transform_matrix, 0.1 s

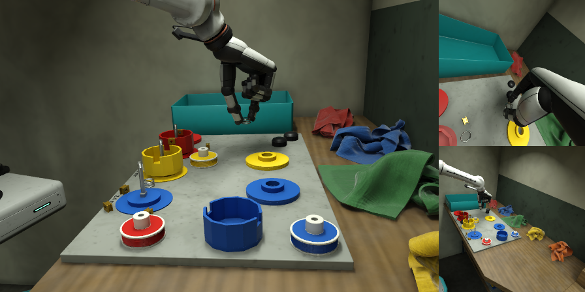R 617 389 907, 1 1 -100, 54 84 2, 8, tips 21 44 177, 22 84 178, 10 63 92, -14 60 82, -31 58 74. Base. Camera 898 -397 1095, -40 87 -30, 92 40 -5
matrix: -0.840 0.543 0.012 0.617 0.543 0.840 0.011 0.389 -0.004 0.015 -1.000 0.907; gripper: 0.008; thumb: 0.021 0.044 0.177; index: 0.022 0.084 0.178; middle: 0.010 0.063 0.092; ring: -0.014 0.060 0.082; little: -0.031 0.058 0.074
base: 0.000 0.000 0.000

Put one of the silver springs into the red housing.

matrix: -0.841 0.541 -0.002 0.572 0.541 0.841 0.002 0.371 0.003 0.001 -1.000 0.916; gripper: 0.000; thumb: 0.022 0.051 0.175; index: 0.023 0.077 0.177
